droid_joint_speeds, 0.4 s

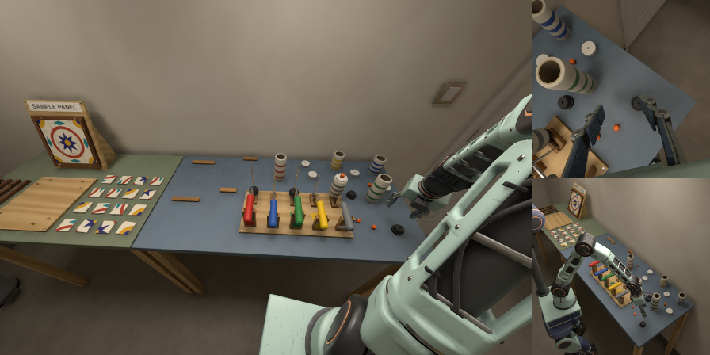R joints 30 23 -3 117 9 20 -12, 476 -267 121, 31 -15 -94, -47 -88 -1, 69. Torso joints 398. Base. Camera -1 151 676, 68 14 -72, 21 -98 0

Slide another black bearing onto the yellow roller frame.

[0.25, 0.21, 0.09, 0.06, 0.09, -0.26, -0.16, 0.50, 0.000, 0.000, 0.000, 0.000]
